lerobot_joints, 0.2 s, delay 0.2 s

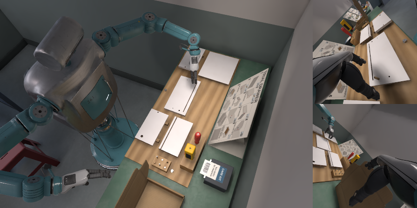R joints 64 108 -56 122 141 -33 -49, 416 -356 309, 32 28 -91, 68 59 42, 96, tips 15 -12 123, 21 106 124, 4 106 125. L joints 81 66 -87 66 126 -61 -80, 522 440 101, 6 3 -100, -43 90 0, 96, tips 15 9 124, 24 -100 126, 6 -104 125. Torso joints 305. Base. Camera 800 -371 1172, -32 42 -85, 89 45 -11
{"right_j1.pos": 63.5, "right_j2.pos": 107.8, "right_j3.pos": -56.1, "right_j4.pos": 121.6, "right_j5.pos": 140.6, "right_j6.pos": -33.3, "right_j7.pos": -48.5, "right_grip.pos": 100, "right_thumb_x.pos": 15.1, "right_thumb_y.pos": -12.1, "right_thumb_z.pos": 123.1, "right_index_x.pos": 21.2, "right_index_y.pos": 105.7, "right_index_z.pos": 124.2, "right_middle_x.pos": 4.1, "right_middle_y.pos": 106.4, "right_middle_z.pos": 125.3, "left_j1.pos": 80.8, "left_j2.pos": 66.1, "left_j3.pos": -86.8, "left_j4.pos": 65.7, "left_j5.pos": 125.6, "left_j6.pos": -61.2, "left_j7.pos": -80.4, "left_grip.pos": 100, "left_thumb_x.pos": 14.6, "left_thumb_y.pos": 8.7, "left_thumb_z.pos": 123.6, "left_index_x.pos": 23.8, "left_index_y.pos": -100.3, "left_index_z.pos": 126.0, "left_middle_x.pos": 5.9, "left_middle_y.pos": -104.4, "left_middle_z.pos": 125.1, "t1.pos": 304.6, "forward.pos": 0.0, "left.pos": 0.0, "turn_left.pos": 0.0}

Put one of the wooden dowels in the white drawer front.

{"right_j1.pos": 63.5, "right_j2.pos": 107.8, "right_j3.pos": -56.1, "right_j4.pos": 121.6, "right_j5.pos": 140.6, "right_j6.pos": -33.3, "right_j7.pos": -48.5, "right_grip.pos": 100, "right_thumb_x.pos": 15.0, "right_thumb_y.pos": -12.0, "right_thumb_z.pos": 123.1, "right_index_x.pos": 21.2, "right_index_y.pos": 105.6, "right_index_z.pos": 124.3, "right_middle_x.pos": 4.0, "right_middle_y.pos": 106.3, "right_middle_z.pos": 125.3, "left_j1.pos": 80.6, "left_j2.pos": 66.1, "left_j3.pos": -86.8, "left_j4.pos": 65.8, "left_j5.pos": 125.6, "left_j6.pos": -61.0, "left_j7.pos": -80.5, "left_grip.pos": 85, "left_thumb_x.pos": 14.7, "left_thumb_y.pos": -0.3, "left_thumb_z.pos": 124.4, "left_index_x.pos": 24.1, "left_index_y.pos": -98.8, "left_index_z.pos": 125.6, "left_middle_x.pos": 6.9, "left_middle_y.pos": -97.7, "left_middle_z.pos": 125.4, "t1.pos": 304.6, "forward.pos": -0.1, "left.pos": 0.1, "turn_left.pos": 0.0}
